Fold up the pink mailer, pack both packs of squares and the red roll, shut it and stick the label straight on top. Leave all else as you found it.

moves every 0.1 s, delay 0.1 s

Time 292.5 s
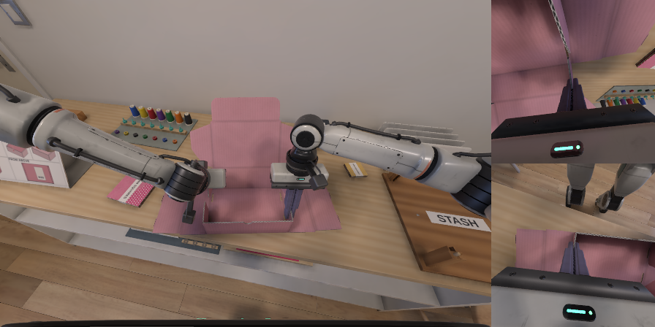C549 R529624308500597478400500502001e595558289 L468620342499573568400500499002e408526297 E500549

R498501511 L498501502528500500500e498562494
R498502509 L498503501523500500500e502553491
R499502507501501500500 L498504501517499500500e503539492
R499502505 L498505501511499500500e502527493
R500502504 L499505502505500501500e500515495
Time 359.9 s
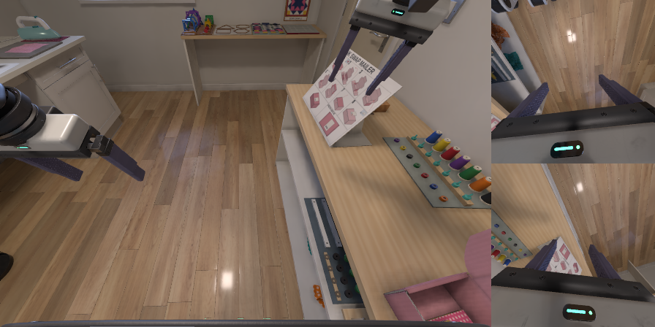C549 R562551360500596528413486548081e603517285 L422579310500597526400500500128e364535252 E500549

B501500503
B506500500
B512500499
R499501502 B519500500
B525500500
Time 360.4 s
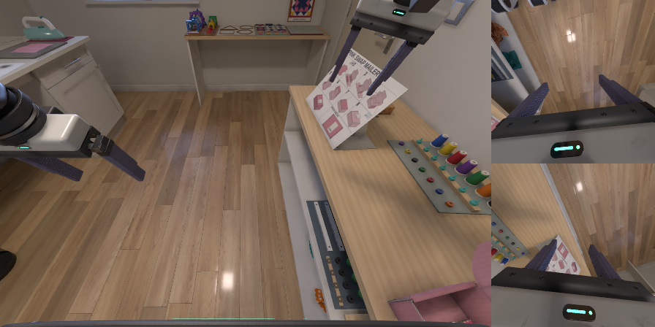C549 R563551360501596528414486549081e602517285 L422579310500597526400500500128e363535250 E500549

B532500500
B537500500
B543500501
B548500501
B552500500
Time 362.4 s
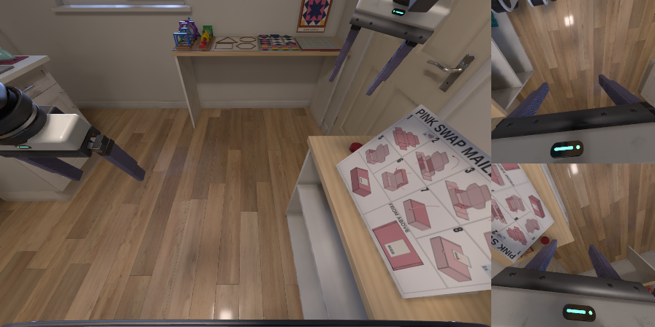C549 R562551360500596527414487549081e602517282 L422579310500597526400500500128e363535248 E500549

B556500500
B552500500
B548500500
B543500501
B537500501
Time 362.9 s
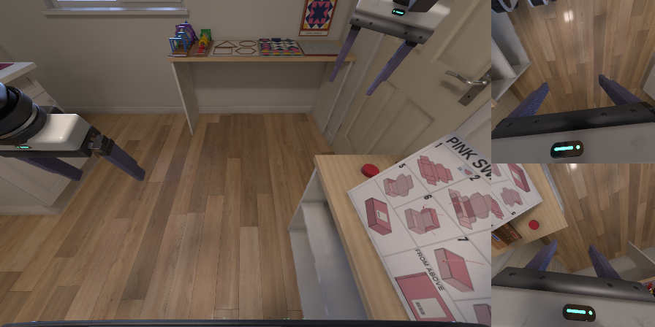C549 R562551360500596527414487549081e602517283 L422579310500597526400500500128e363535249 E500549

B531500500
B525500500
B519500500
B513500500
B507500500
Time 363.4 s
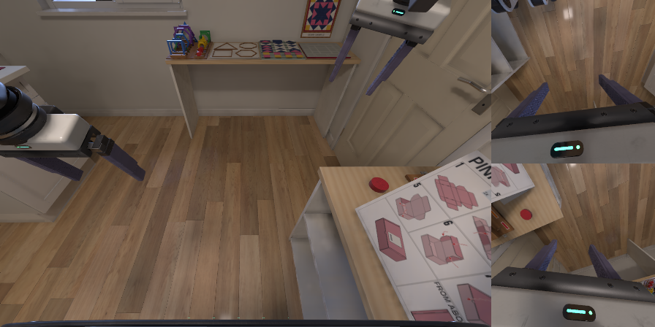C550 R562551360500596527414487549081e602517285 L422579310500597526400500500128e363535251 E500549

hold
hold
hold
hold
R503503500500502499500
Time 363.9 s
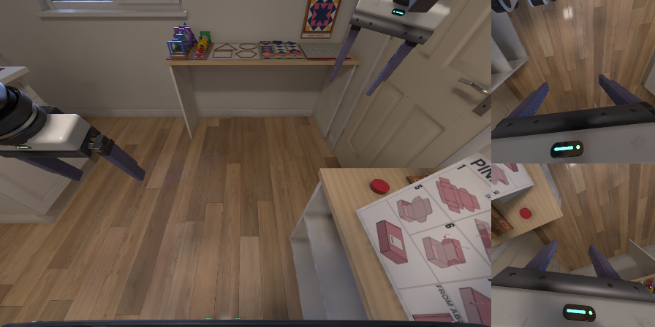C549 R562551360500596528414486549081e602517286 L422579310500597526400500500128e363535251 E500549

R516518495499514497500
R530534491499526494500
R537542489499531493500
R537543488498532493500
R536542487498533492500
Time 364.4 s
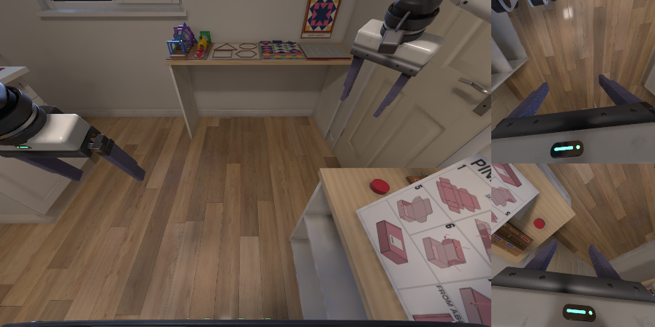C549 R575566356519596522437494578081e606521284 L422579310500597526400500500128e363535251 E500549

R536542487499533492500e502512501
R536541486499532492500
R536541486499532493500
R535542486498532493500
R534541486498532492500
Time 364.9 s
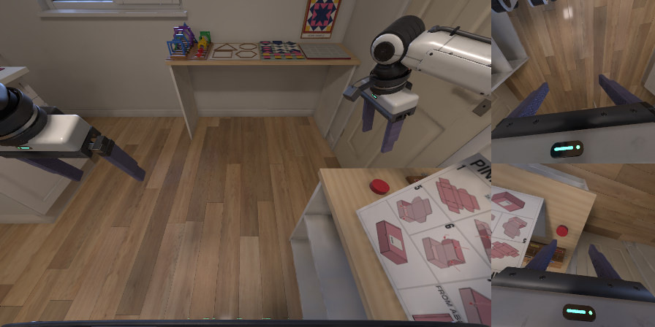C549 R595589348540592501494502600081e608530284 L422579310500597526400500500128e363535251 E500549

R533541485499532492500
R532541485499532492500
R532541485499532493500e489518507
R529538487499529493500
R518523492500518495500
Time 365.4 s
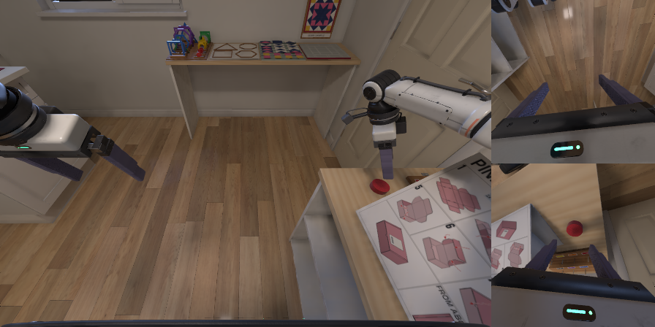C549 R613611340544585471553502585081e603540287 L422579310500597526400500500128e363535251 E500549

hold
hold
hold
hold
hold
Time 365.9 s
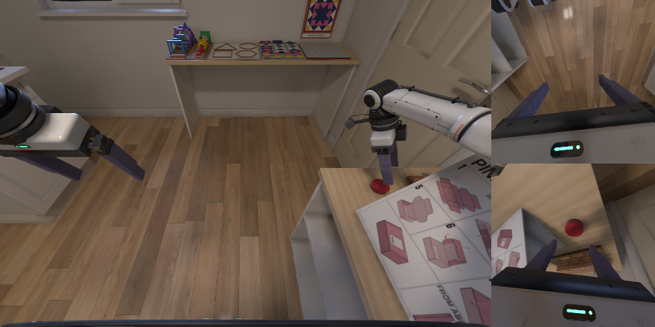C549 R616615339543584467561500579081e600544289 L422578310500597526400500500128e363535251 E500549

R500514500
R501528499
R501531498
R500526499
R499522500
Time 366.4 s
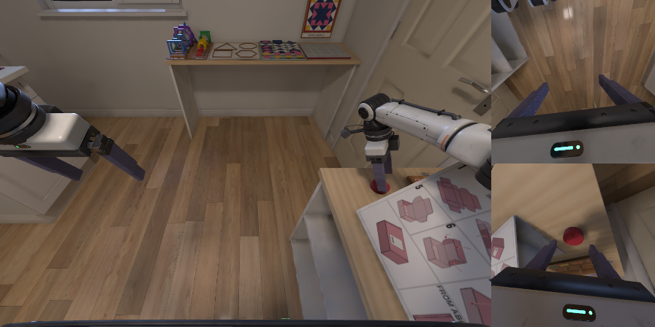C549 R616625338543584466561500579081e599548289 L422578310500597526400500500128e363535251 E500549

R500519500
R500511500
R500504500
hold
R500500500500500500467
hold
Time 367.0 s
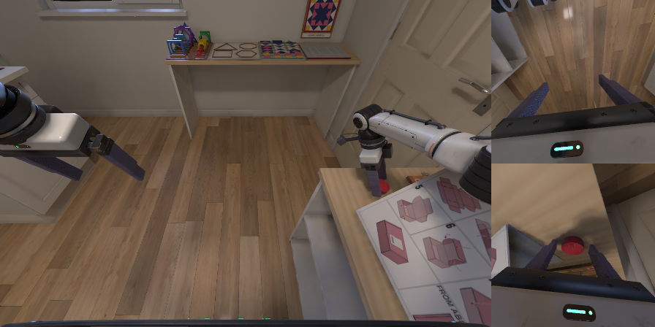C549 R616632338543584467561500579081e596552290 L422578310500597526400500500128e363535251 E500549

hold
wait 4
R500500500500500500492
hold
hold
R500483500
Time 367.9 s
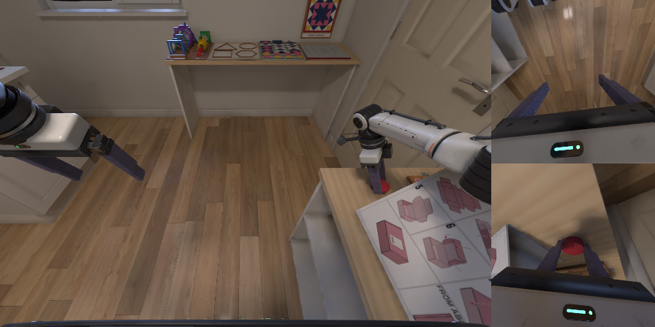C549 R616632338543584467561500579053e596552290 L422578310500597526400500500128e363535251 E500549

R500466500e511480498
R500459500
R500462500
R500477500
hold
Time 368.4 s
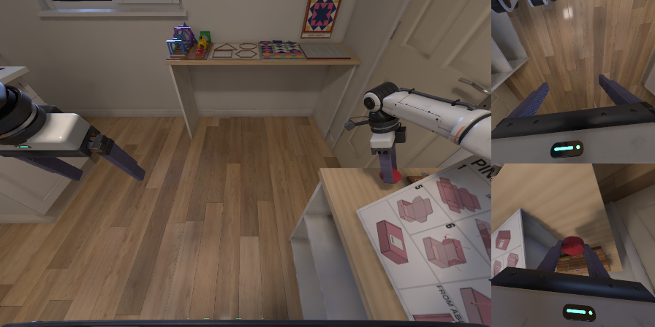C549 R616614338543584467561500579053e601544288 L422579310500597526400500500128e363535251 E500549

R500500500
R500500500
R497499501500499500500
R481497505500490500500
R463495511500480500500
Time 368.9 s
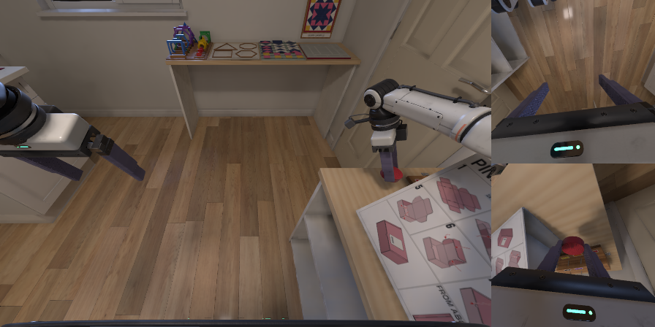C549 R613614339545584469556500583053e601543288 L422579310500597526400500500128e363535251 E500549

R448493513500472500500
R439491513500467500500e491493506
R436491510500465501500e489492508
R435491506499466501500e486493509
R436492502499466500500e487493508
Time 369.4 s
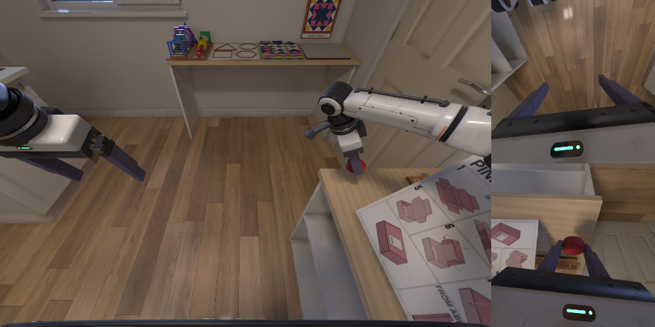C549 R581610345555584501499500600053e596541292 L422579310500597526400500500128e363535251 E500549

R436491499500466500500e486493508
R436491494499466500500e485493508
R437491491499466501500e486494507
R439492487499466501500e487495506
R439491485500465501500e487491506
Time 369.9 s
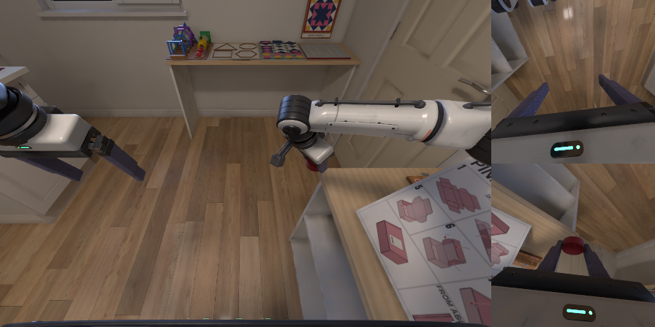C549 R549605342545584531443500582053e589538296 L422579310500597526400500500128e364535251 E500549

R441491480500465500500
R442491477500466500500
R444491473499466500500
R447491471499466500500e487493504
R455492472500470501500e491491503
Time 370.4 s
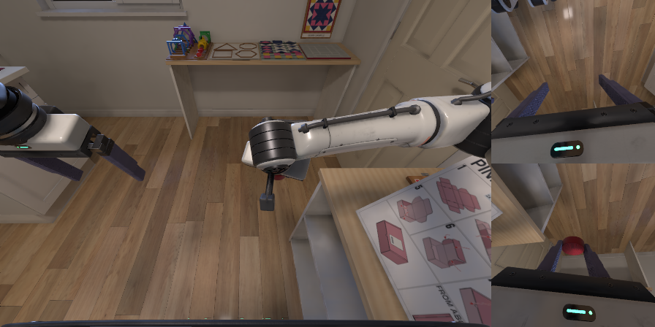C549 R518600330517584552405501530053e581534299 L422579310500597526400500500128e363535251 E500549

R465494475500476501500 Le499501500
R480498485499486500500
hold
hold
hold
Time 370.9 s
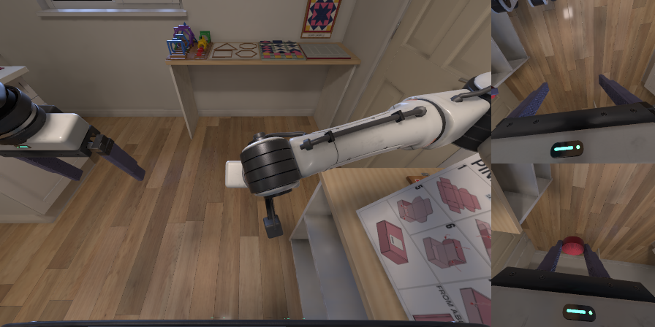C549 R505598322501584554400500501053e578532300 L422579310500597526400500500128e363535251 E500549

R501500500
hold
hold
R501500500
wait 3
B498500500
B494500500
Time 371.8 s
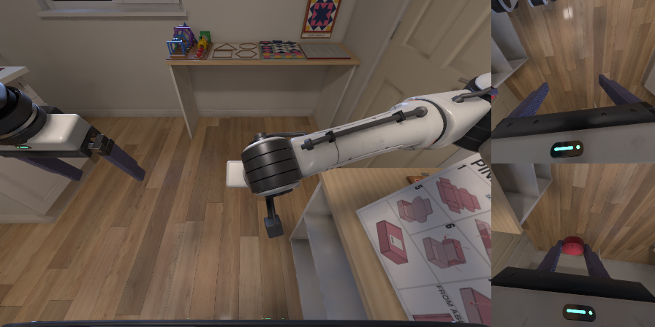C549 R505598322501584554400500501053e578532300 L422579310500597526400500500128e363535251 E500549

B488500500
B481500500
B474500500
B468500500
B463500500
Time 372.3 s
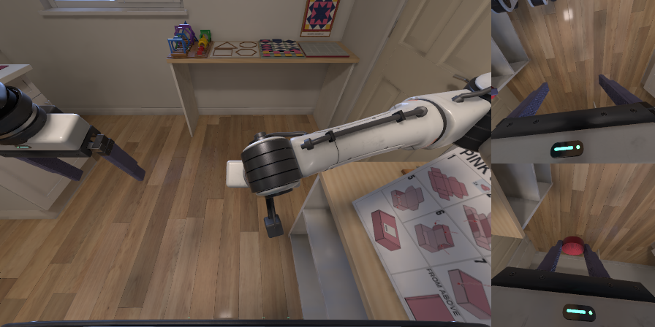C550 R505598322501584554400500501053e578532301 L422579310500597526400500500128e363535253 E500549

B457500500
B452500500
B447500500
B443500500
B440500500
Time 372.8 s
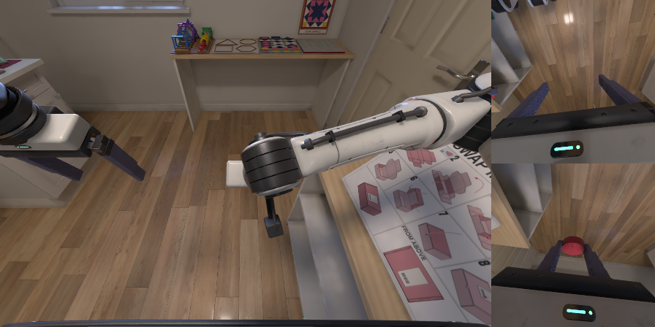C549 R505598322501584554400500501053e578532303 L422579310500597526400500500128e363535254 E500549

B436500500
B433500500
B431500500
B429500500
B428500500
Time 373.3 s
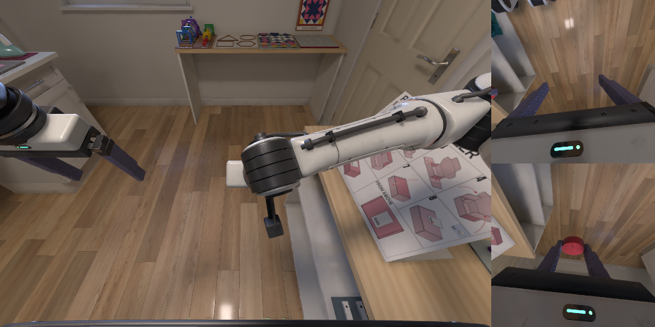C549 R505598322501584554400500501053e578532300 L422579310500597526400500500128e363535251 E500549

B427500500
B428500500
B428500500
B429500500
B431500500
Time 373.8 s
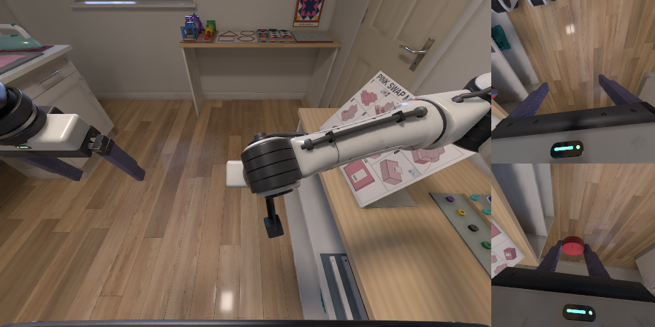C549 R505598322501584554400500501053e578532304 L422579310500597526400500500128e363535255 E500549

B434500501
B437500501
B440500500
B443500499
B448500500
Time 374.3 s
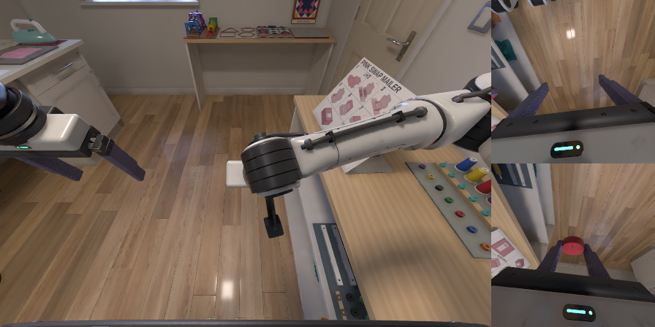C549 R505598322501584554400500501053e578532303 L422579310500597526400500500128e363535255 E500549

B453500500
B458500500
B464500500
B470500500
B476500500
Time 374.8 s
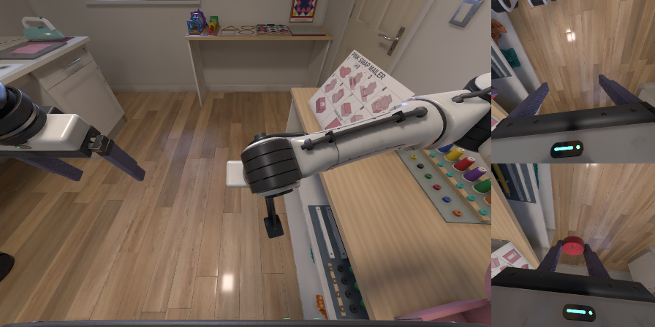C549 R505598322501584554400500501053e578532300 L422579310500597526400500500128e363535252 E500549

B482500500
B488500500
hold
B499500497
B500500491
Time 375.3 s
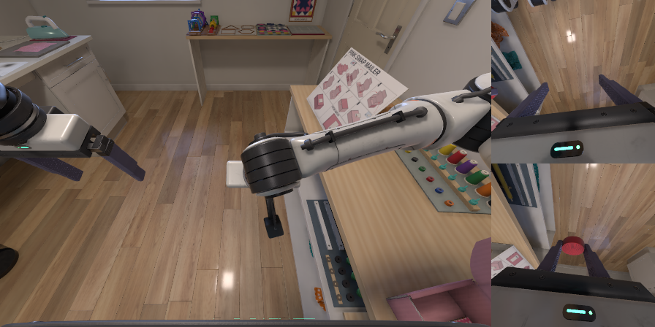C549 R505598322501584554400500501053e578532300 L422579310500597526400500500128e363535251 E500549

B500500484
B500500476
B500500468
R501500500 L501500501 B500500461
B500500455
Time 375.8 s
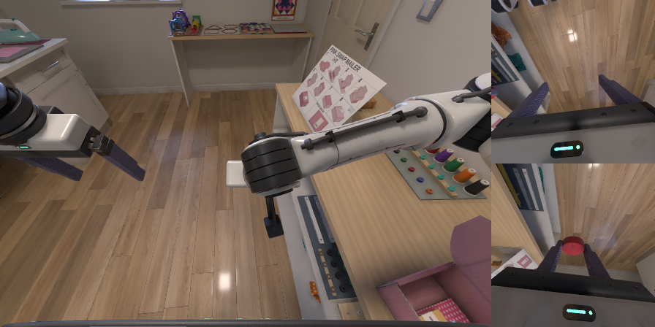C549 R505598322501584554400500501053e577532301 L422579310500597526400500500128e363535249 E500549

B499500449
B499500443
B500500437
B500500432
L501500501 B500500428
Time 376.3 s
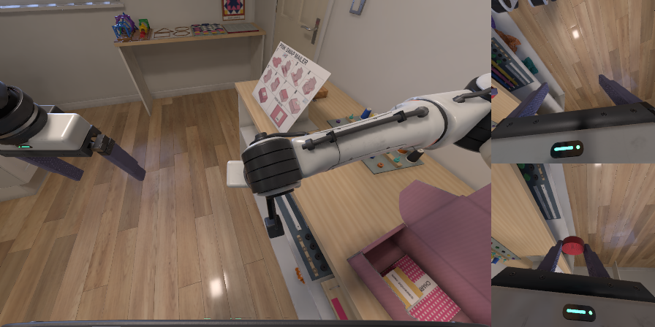C549 R506598322501584554400500501053e576532302 L422579310500597526400500500128e363535248 E500549

R501500500 B500500425
B500500422
B500500420
B500500418
B500500417
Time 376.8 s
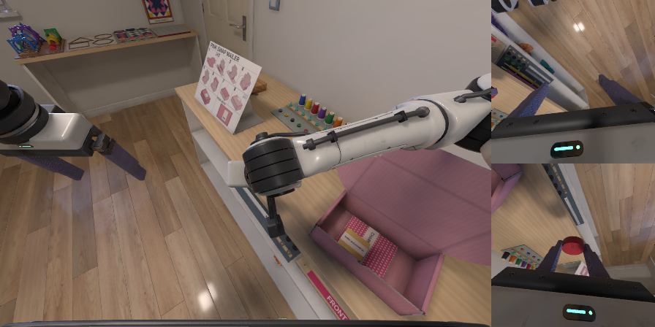C549 R506598322501584554400500501053e578532300 L423579310500597526400500500128e364535252 E500549

B500500417
B500500417
B500500418
B500500421
B500500423
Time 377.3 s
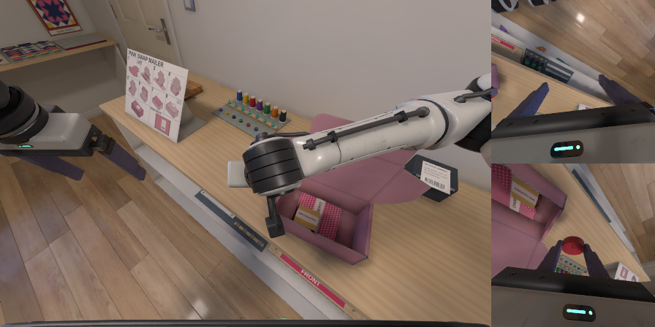C549 R506598322501584554400500501053e576532302 L423579310500597526400500500128e363535248 E500549

B500500426
B500500430
B500500435
B500500440
B500500445
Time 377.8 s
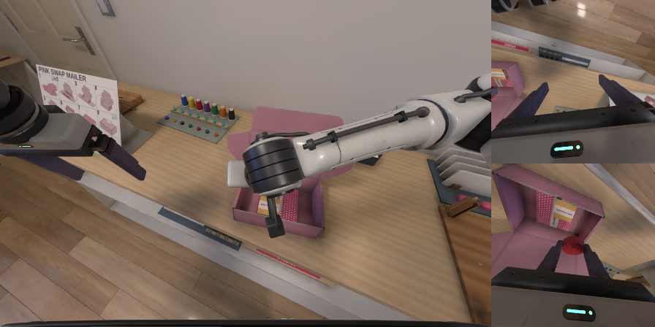C549 R506598322501584554400500501053e578532300 L423579310500597526400500500128e364535252 E500549

B500500451
R499500500 L499500499 B500500458
B500500465
B500500471
B500500478
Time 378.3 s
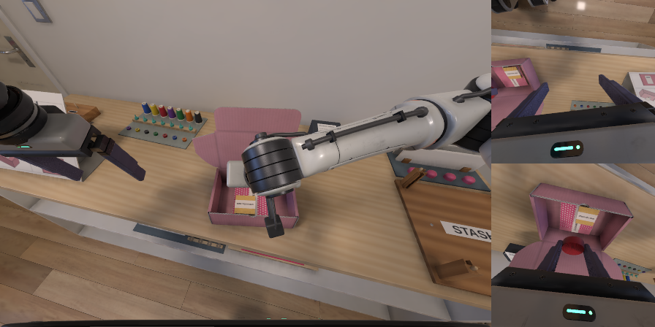C549 R505598322501584554400500501053e577532301 L422579310500597526400500500128e363535250 E500549

B500500486
R499500500 L499500499
hold
hold
hold
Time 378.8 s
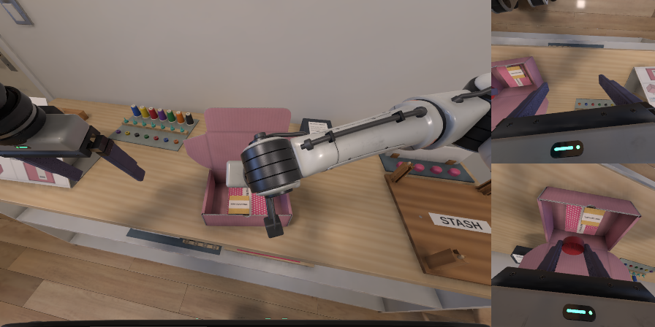C549 R505598322501584554400500501053e578532300 L422579310500597526400500500128e364535251 E500549

hold
R501510510
R501520519
R502524523
R502523522
R501527517
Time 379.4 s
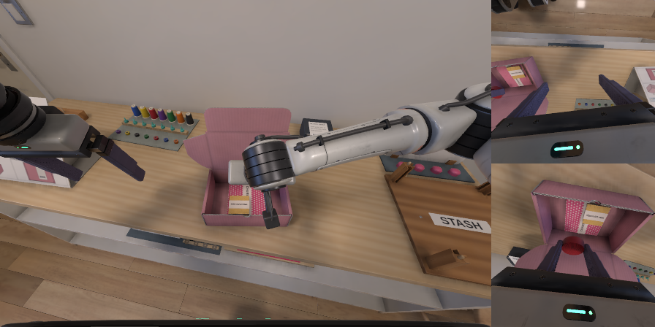C549 R506605328501584554400501501053e579536299 L422579310500597526400500500128e363535251 E500549

R500532511501500501500e499516499
R500535505e497518499
R500536501e496518499
R500530499
R500520500500500500520
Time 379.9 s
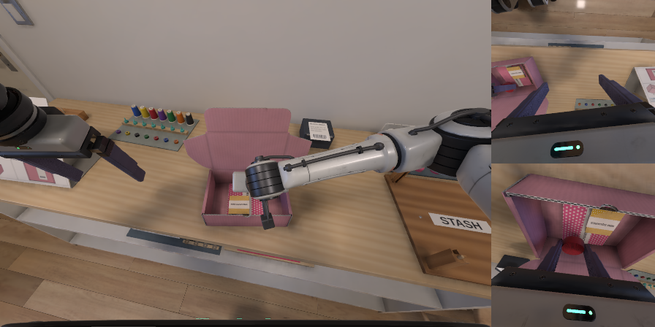C549 R506623334501584555400500501053e578545299 L422579310500597526400500500128e363535251 E500549

R500511500
hold
hold
hold
hold
hold
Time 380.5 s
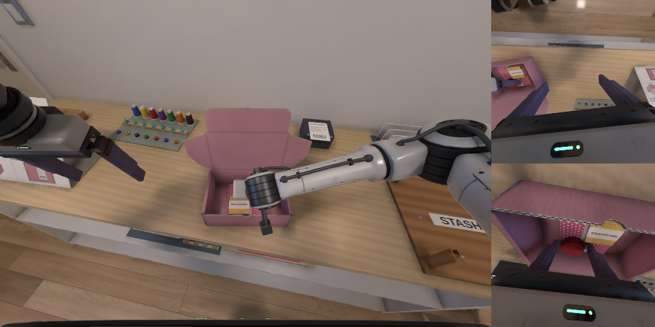C549 R506628334501584555400500501073e577549299 L422579310500597526400500500128e363535251 E500549

hold
R500499500
hold
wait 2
R500482496488500500500 L503501506499510501500
R501463491478499500466 L507503513498520502460
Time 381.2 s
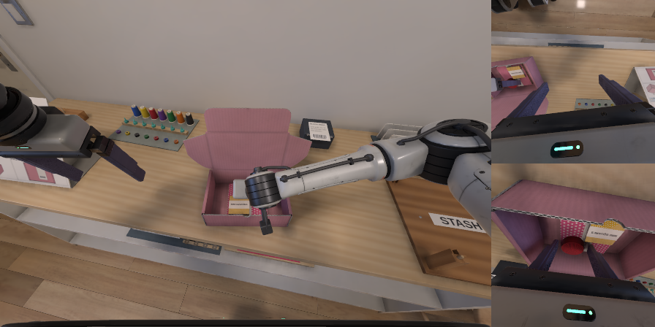C549 R506628333501585552400500501073e577549299 L422579310500597526400499502128e363535251 E500549

R502455488476494499500 L510504517498526502460
R506457486480488497500 L511504519498530502460
R510461487486482495500 L511504520498532503500
R513466487491476494500 L512504520498533503460
R516468488494471494500e514479494 L513504519498532503460
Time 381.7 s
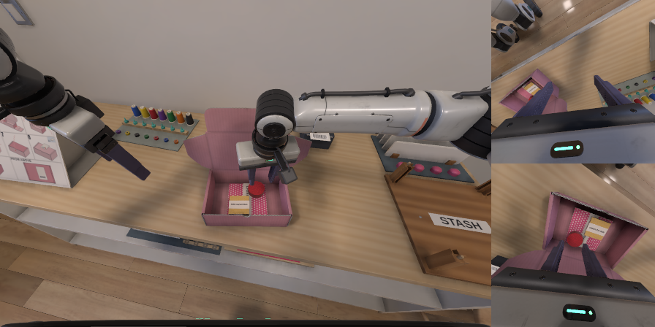C549 R509605327499598520402504480040e583535298 L428581320508598519415497553094e367537260 E500549

R517469488496468494500e517479492 L514504519498532503460
R518470491497467495500e517483491 L514504519498533503474
R519471496497467495500 L514504519498533503500
R520471502496467495500 L515504519498532504500
R519472506495467496500 L515504518499531503500
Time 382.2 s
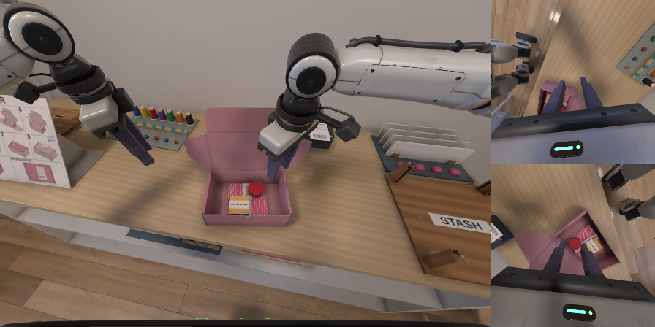C549 R519588322499599513432509427039e591525294 L436583330511599507462498593040e376539274 E500549

R519472511495467497500 L513504516499528503500e520497521
R520473514495467497500 L510503513499523502500e516495516
R521473514495467497500 L506501507500514501500
R519475513496469498500 L502501502
R511484508498480498500
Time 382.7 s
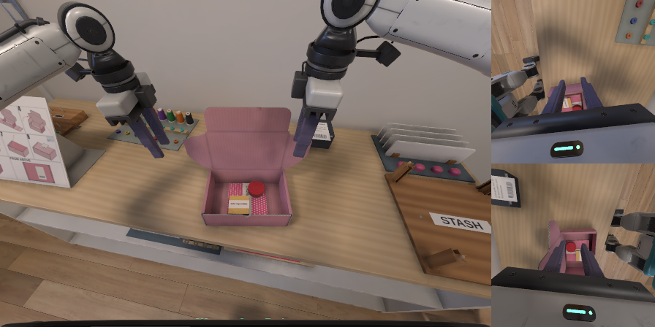C549 R530573328499600503487502401039e595520291 L441584337509600501502499600040e385537283 E500549

R504495503
hold
hold
R500500500500500500500
hold
R500500507 L503501504
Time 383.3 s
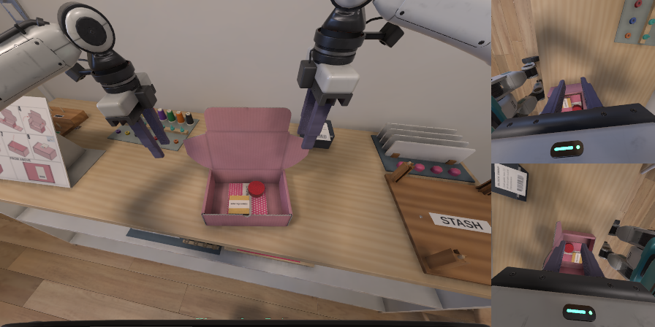C549 R532570330500600501499501400039e595519291 L441585337509600501501498600040e385537284 E500549

R500500519499500500500e490497505 L509503512499500500500
R500501527e485496507 L513505517498500500500
R499500530499500500500 L515506517
R493500524499500500500 L517505512
R484499514 L519504507500500500500
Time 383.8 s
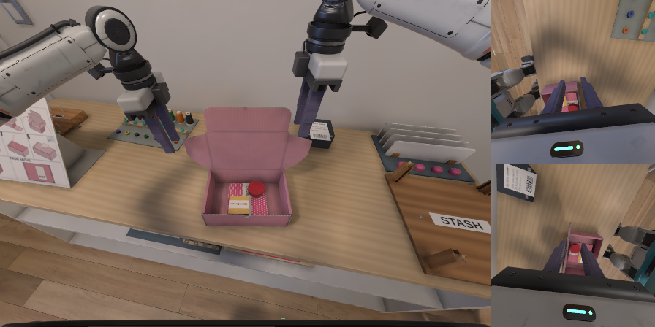C549 R532570341500600499499499400039e589519294 L447587343509600499501501600040e392538289 E500549

R476500507 L521503503
R471500503 L523503501
R476500501 L518502500
L509501500
R498500500
